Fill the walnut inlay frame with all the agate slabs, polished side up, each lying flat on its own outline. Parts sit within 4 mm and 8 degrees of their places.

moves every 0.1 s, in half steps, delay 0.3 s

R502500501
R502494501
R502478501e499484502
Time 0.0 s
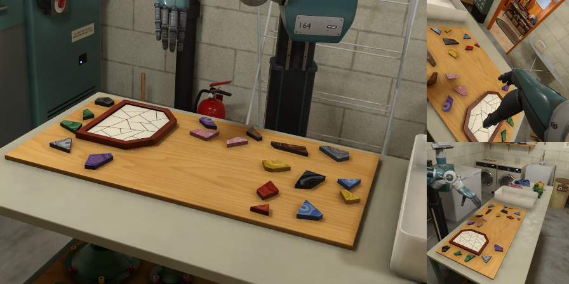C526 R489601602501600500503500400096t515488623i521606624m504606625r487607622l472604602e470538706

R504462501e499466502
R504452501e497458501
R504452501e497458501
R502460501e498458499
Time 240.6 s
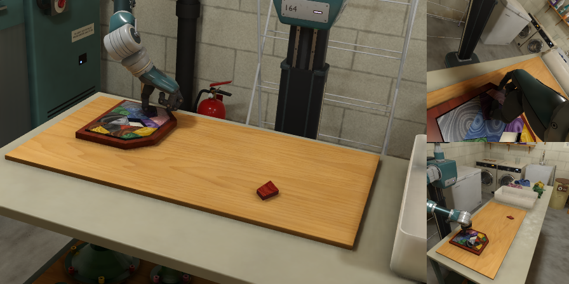C526 R480655614499600500597501522016t518525607i518567609m507545563r490543556l478541551e452573678

R534484455500514500500t499497499m500500506r500500505
R550490432500522500500i499501500m500500505r500499503
R565496414500528500500r500500502l500500502
R574498400498532499500m500500503r500500502
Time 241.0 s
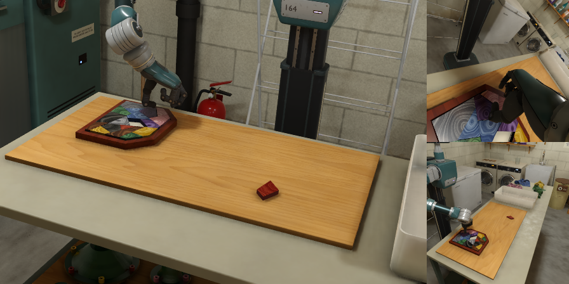C526 R482651611499600500598501518024t517519607i517574608m507543569r490541561l479539555e453571676

R578498393497534501500r500500502l500500502e533502420
R579498391497536501500r500500502e539496422
R579498391497538501500l500500502
R579498391496538499500r500500502
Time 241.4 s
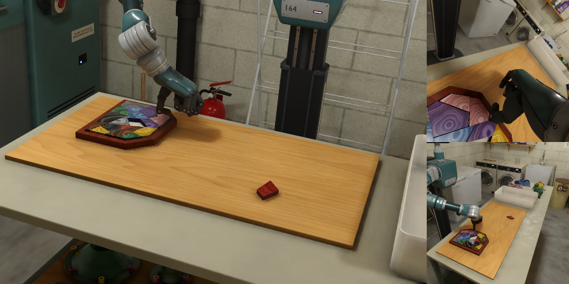C526 R496650592499600501600501497024t516519606i516574608m507543574r490541564l478539558e458572660

R579500391496536499500
R579498389496536499500
R581498390497536501500
R581498392497536501500
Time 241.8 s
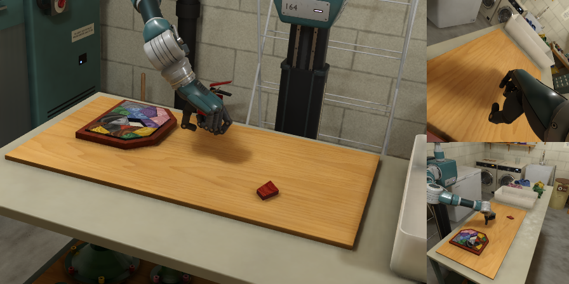C526 R512650568500600501596501471024t516519606i516574608m506543574r490541566l478539560e469573643

R578500393497536501500
R572506400497534501500
R562512415496528501500
R549516434496522499500
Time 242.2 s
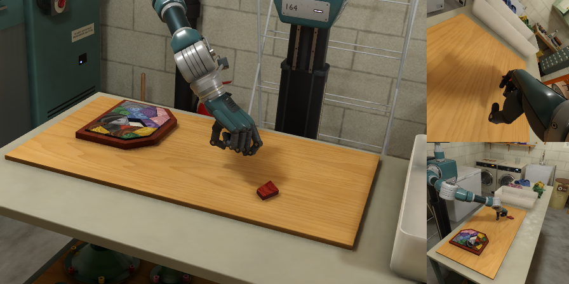C526 R529650545500600501585500447024t516519606i516574608m506543574r490541566l478539560e486574627

R531520458498516499500
R516520478
R507514492497504501500
R503508499
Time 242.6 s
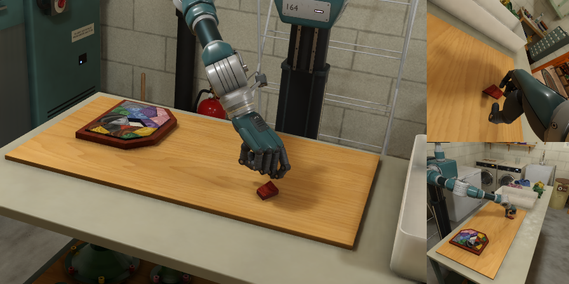C526 R541653528501600500573499432024t516519606i516574608m506543574r490541566l478539560e503579618

R501504503
hold
hold
hold
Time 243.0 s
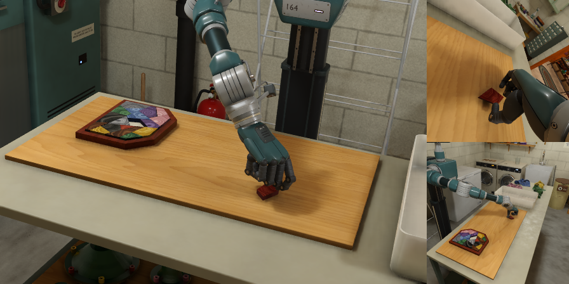C526 R542656526501600499571499430024t516519606i516574608m506543574r490541566l478539560e506581617

hold
hold
hold
R503496503
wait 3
R503504505
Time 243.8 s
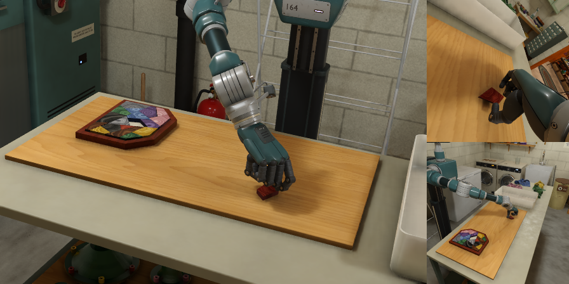C526 R542656526500600499571499430024t516519606i516574608m506543574r490541566l478539560e506581617

R506510506503500499500
R506516506
R507516504
R503514503
R501508503
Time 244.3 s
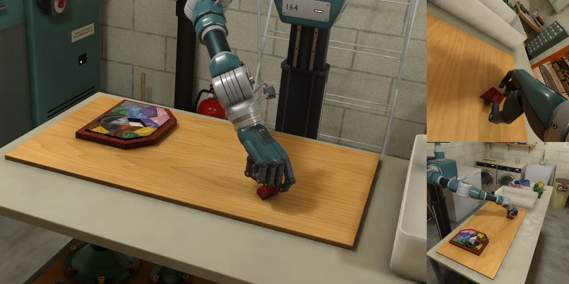C526 R542658527501600500571499430024t516519606i516574608m506543574r490541566l478539560e506582617

hold
hold
Rt500502500i500497500
Rt501504500i501495500
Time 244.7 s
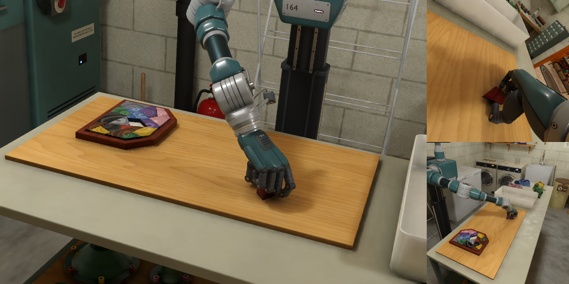C526 R542660527501600500571499430024t516519606i516574608m506543574r490541566l478539560e507584617

Ri501495500
Ri501495500
Rt500503500i500495500
Rt500499500i500499500
Rt500501499i500498498m500500499r500500499l501500499
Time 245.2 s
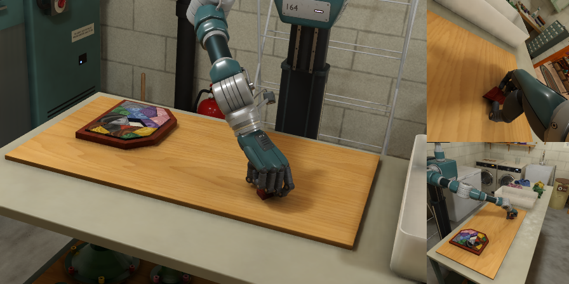C526 R542660527501600500571499430018t517523606i517569608m506543574r490541566l478539560e507584617

R503500503t500504498i501495497m500500497r500500497l501500497
Rt500506498i501494497
Rm500500497r500500497
Rt500506498i501493498m500500497r500500497l501501497
Rm500500497
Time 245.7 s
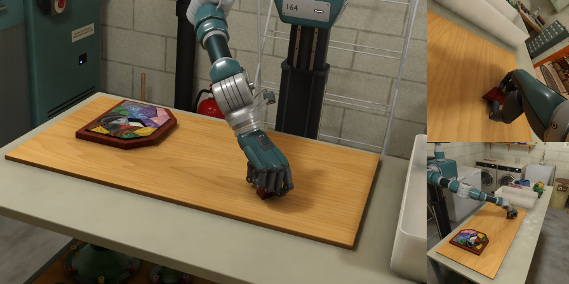C526 R542660527501600500571499430017t517524606i517567607m507543572r490541564l479539558e507584617

Rm500500497r500500497
Rm500500497r500500497l500500498
R503494503
R503486503m500500497r500501497l500500498
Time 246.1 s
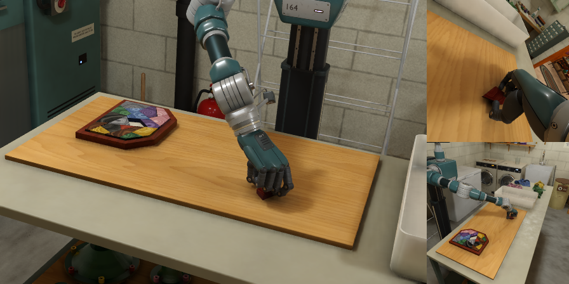C526 R542660527501600500571499430016t517525606i517568607m507543568r490541561l479540555e507584617

R501474503
R501462503
R499456508500496500500m500501498r499501498l500501499
R497458516500488500500
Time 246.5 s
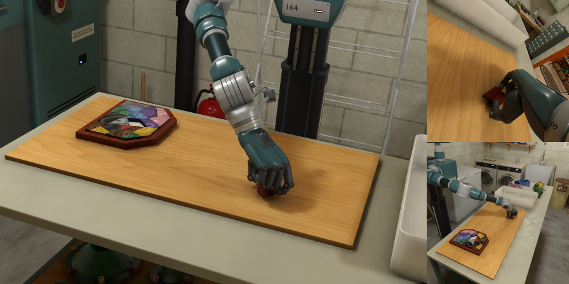C526 R542657527501600500571499430016t517525606i517568608m507543565r490541558l479540552e506582617

R489470528500476500500
R484480541501464498500
R474492559503448499500m500501499r500501500l500501499
R469496574502432501500
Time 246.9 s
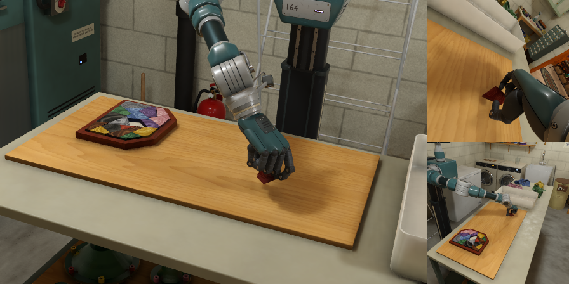C526 R541649530501600500577499437016t517525606i517568608m507544563r490542556l478541551e501577619

R461498586500416500500
R455500597502406501500
R449500601502398501500
R447498600504394501500
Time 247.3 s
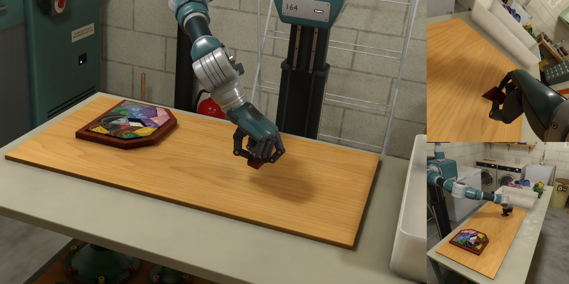C526 R534648544501600500598499479017t517525607i517568608m507545562r490543556l478542551e494579623

R447498596504394501500
R444498591504394501500
R440500583504392501500
R440500577504392501500
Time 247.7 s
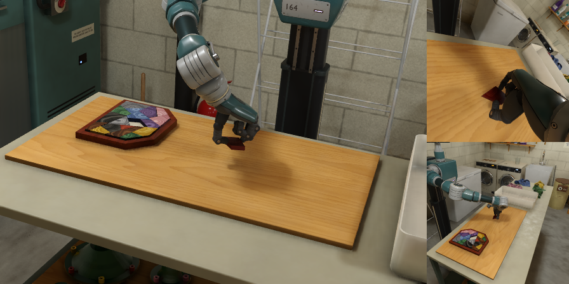C526 R522648564500600500586500552017t517525607i517568608m507545562r490543556l478542551e490578625

R439498570504394501500e479470512
R435498562504394501500e475462517
R433498554503392503500
R434496547501392503500
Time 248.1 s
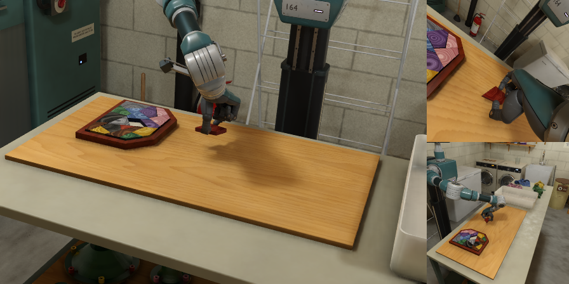C526 R510648580500600500525500597017t517525607i517568608m507545562r490543556l478542551e485574628

R432500540501394503500
R428498533501394503500
R428498526502394501500
R429498523502396501500
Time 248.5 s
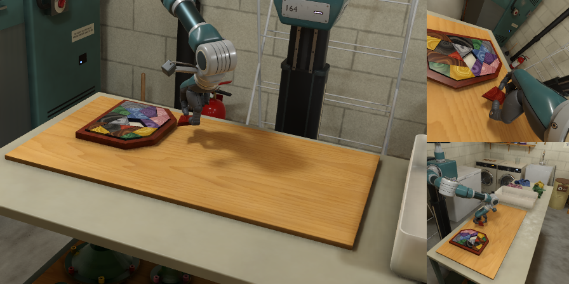C526 R495648591499600500449500586017t517525607i517568608m507545562r490543556l478542551e477566634

R433500518502400501500e442482580
R436500514500404500500e436506597
R444500511500416500500e441520600
R451504509499430502500e450528597
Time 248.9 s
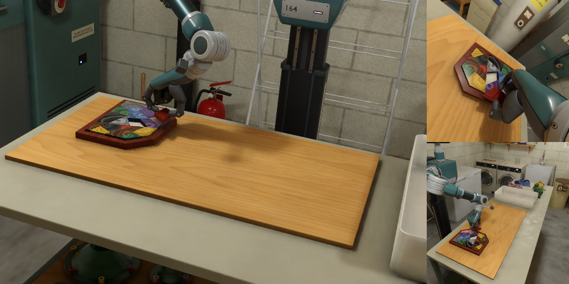C526 R479648595499600500404500528017t517525607i517568608m507545562r490543556l478542551e466559649

R465506503499446502500e466524575
R476510502499462502500e482512549
R487512502498478499500
R493512502498488499500
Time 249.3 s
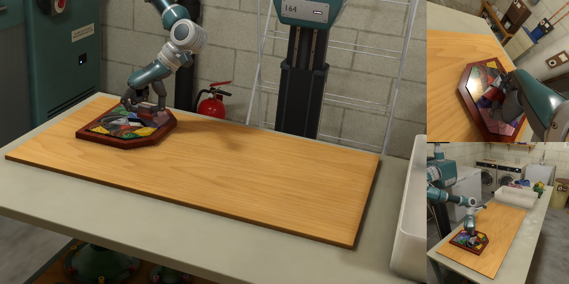C526 R468649597500600499403499475017t517525607i517568608m507545562r490543556l478542551e455564668

R497506501
R499504502
R502502501
hold
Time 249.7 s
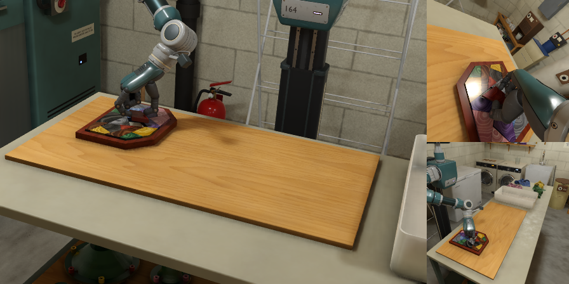C526 R466652597500600499407499464017t517525607i517568608m507545562r490543556l478542551e454565672

hold
hold
R500500500503498497500
R498502499505496491500
R499504497503496491500
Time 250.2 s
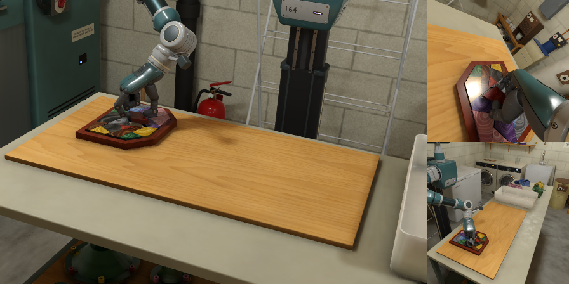C526 R466652597500600498407499464017t517525607i517568608m507545562r490543556l478542551e454565672

R500506500
R502508501
R504508501
R504504501500498500500
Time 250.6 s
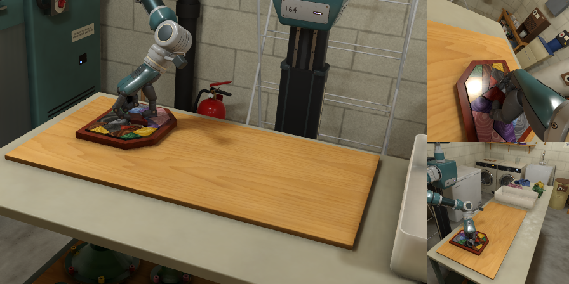C526 R465653596505600501408505462017t517525607i517568608m507545562r490543556l478542551e454565673

R502502501
R502500501500500500500
R502500501
R504500501
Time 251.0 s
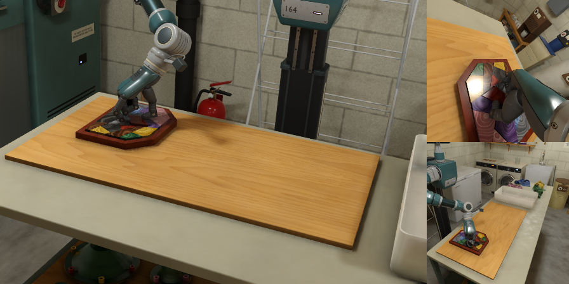C526 R465655596505600501408505462017t517525606i517568608m507545562r490543556l478542551e454566672

hold
hold
R502498501
hold
hold
hold
R503498499
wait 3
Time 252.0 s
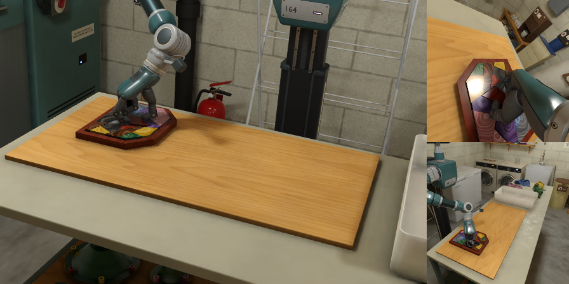C526 R465655596505600501408505462017t517525606i517568608m507545562r490543556l478542551e454566672

Rt500503499i501496499
Rt501500500i500499500
Rt500499500i500501500
Rt500498500i500502500
Rt499497500i499503500
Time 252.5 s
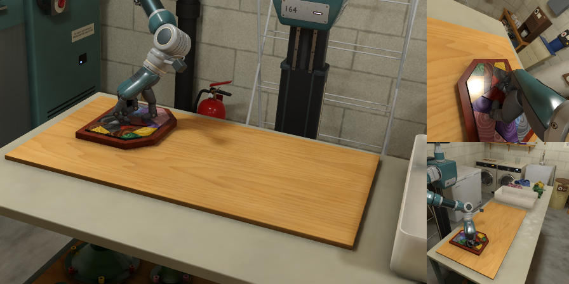C526 R465655596505600501408505462017t517525607i517568608m507545562r490543556l478542551e454566672

Ri499503500m500499505r500499502l500498504
Rm500498507r500498506l500499503
Ri500501500m500498507l501498506
Rm500500505r500499504
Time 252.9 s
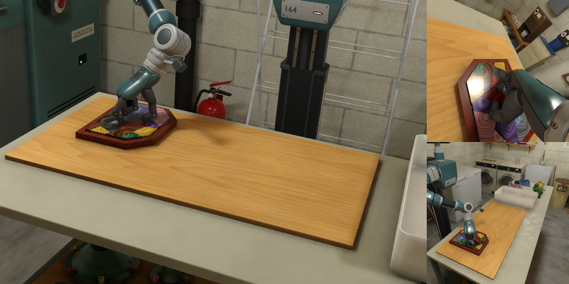C526 R465655596505600501408505462021t517522607i517570608m507545563r490543556l478541551e454566672

Rr500500502
Rr500500502
Rr500500501
hold
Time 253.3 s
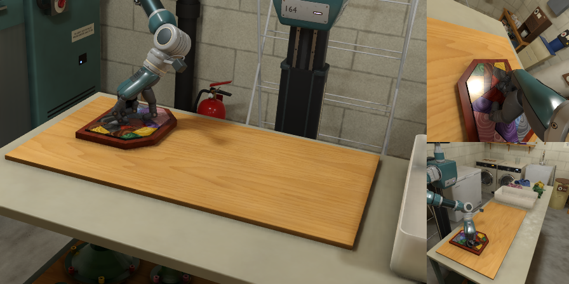C526 R465655596505600501408505462021t517522607i517571608m507544571r490541563l479539557e454566672

R504496501
R504488501
R503470503m500500501r500500501l500500501
R503446503m500500502r500500502
R512426515t499495500i499506500l500500502
R523412531499500502500t498490506i498511506m500500502
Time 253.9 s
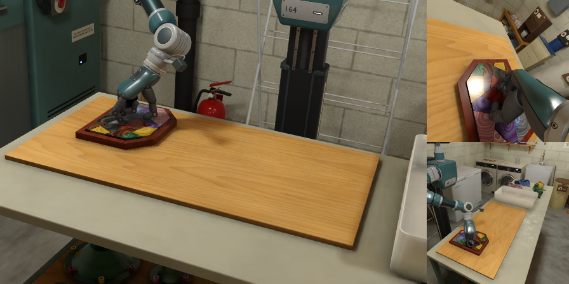C526 R465654596505600501408505462021t517522607i517571608m507544571r490541563l479539557e454565673

R537406546499500504500t499487511i499511510e492468548
R544404557501500504500t499491510e494468549
R547412560501500504500i500505506r500499501e497470546
R545422560501500504500
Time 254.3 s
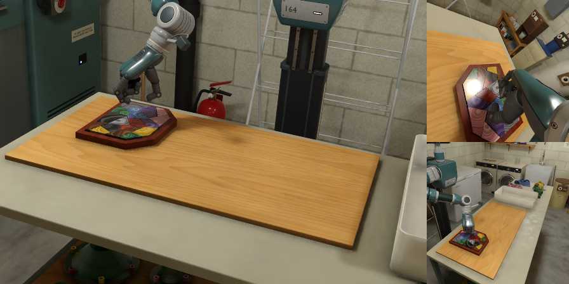C526 R468638600504600500408504462031t515515610i515579612m507544574r490541565l478539559e452559681

R540440551t500499501
R528464537501500503500
R516486520
R508496509
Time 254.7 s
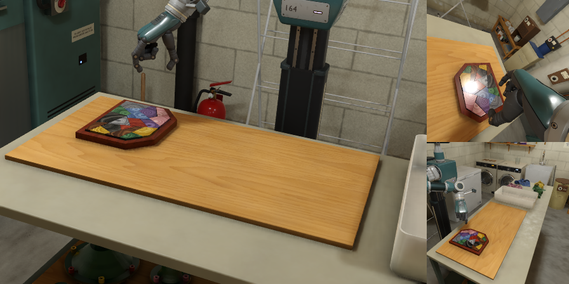C526 R477620613501600500408501461042t515508618i515586620m507544574r490540566l478539559e452554689

hold
R504498501
hold
hold
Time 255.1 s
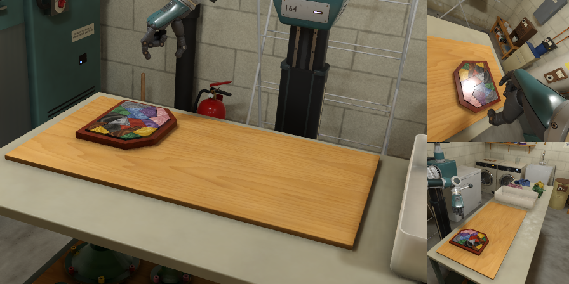C526 R479617617500600500408500462043t515507619i515586620m507544574r490540566l478539559e452554691

hold
hold
hold
hold
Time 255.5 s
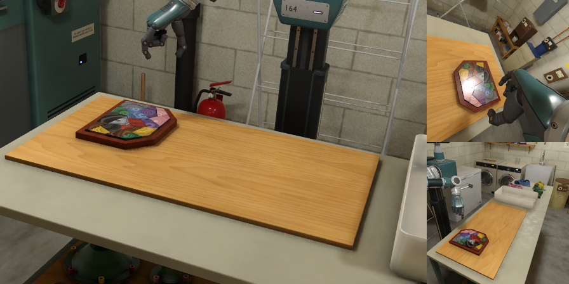C526 R480617617500600500408500462043t515507619i515586620m507544574r490540566l478539559e452553690

hold
hold
hold
hold
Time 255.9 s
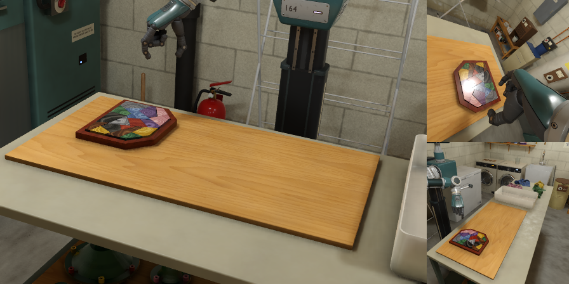C526 R480617617500600500408500462043t515507619i515586620m507544574r490540566l478539559e452553690

done
